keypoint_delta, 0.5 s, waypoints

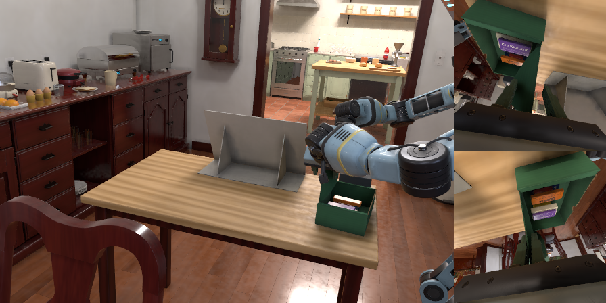R 411 448 1333, -29 71 -64, 91 0 -41, 7. L 339 448 1182, 29 71 64, -91 0 41, 51. Base. Camera 619, 2 32 95, 100 -5 0

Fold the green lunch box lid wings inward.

R500501499506500498494500503 L504503504546500480452500523 B500500500
